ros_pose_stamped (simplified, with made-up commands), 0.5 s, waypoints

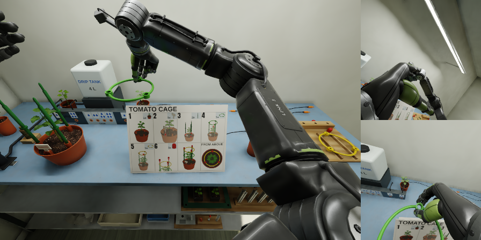R 628 -169 1195, 19 26 -95, 68 -73 -7, 15, tips 16 30 125, 21 60 125, 5 60 125, -10 40 66, -22 39 60. L 400 75 1380, -33 -94 7, -90 29 -34, 96, tips 15 12 123, 21 -106 124, 4 -106 125, -13 -107 122, -28 -104 102. Base. Head -30 40. Camera 98 -43 1426, 66 -38 -64, -50 -87 0
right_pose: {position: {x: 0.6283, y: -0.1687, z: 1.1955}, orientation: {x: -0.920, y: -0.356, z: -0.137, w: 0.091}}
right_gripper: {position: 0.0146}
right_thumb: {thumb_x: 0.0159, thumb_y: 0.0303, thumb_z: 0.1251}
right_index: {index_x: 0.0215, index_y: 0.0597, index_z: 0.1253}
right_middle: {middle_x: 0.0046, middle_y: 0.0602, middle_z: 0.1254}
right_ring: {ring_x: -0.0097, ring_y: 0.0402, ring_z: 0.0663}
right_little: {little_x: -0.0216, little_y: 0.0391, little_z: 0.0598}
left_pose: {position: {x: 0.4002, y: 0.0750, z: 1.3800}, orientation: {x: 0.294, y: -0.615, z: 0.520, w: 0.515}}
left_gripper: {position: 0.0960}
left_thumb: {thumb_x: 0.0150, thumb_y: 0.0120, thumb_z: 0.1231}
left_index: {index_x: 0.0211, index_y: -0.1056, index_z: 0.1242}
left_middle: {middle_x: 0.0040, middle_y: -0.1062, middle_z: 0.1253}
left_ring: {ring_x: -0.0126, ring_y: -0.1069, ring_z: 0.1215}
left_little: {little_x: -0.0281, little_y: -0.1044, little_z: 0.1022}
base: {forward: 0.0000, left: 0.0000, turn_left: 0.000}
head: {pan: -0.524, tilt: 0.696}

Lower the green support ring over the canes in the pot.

right_pose: {position: {x: 0.6431, y: -0.0899, z: 1.2286}, orientation: {x: -0.896, y: -0.412, z: -0.132, w: 0.103}}
right_gripper: {position: 0.0002}
right_thumb: {thumb_x: 0.0161, thumb_y: 0.0541, thumb_z: 0.1171}
right_index: {index_x: 0.0206, index_y: 0.0502, index_z: 0.1219}
right_middle: {middle_x: 0.0044, middle_y: 0.0486, middle_z: 0.1201}
right_ring: {ring_x: -0.0098, ring_y: 0.0402, ring_z: 0.0659}
right_little: {little_x: -0.0214, little_y: 0.0391, little_z: 0.0593}
left_pose: {position: {x: 0.4000, y: 0.0764, z: 1.3800}, orientation: {x: 0.294, y: -0.614, z: 0.520, w: 0.515}}
base: {forward: 0.0001, left: 0.0001, turn_left: 0.000}
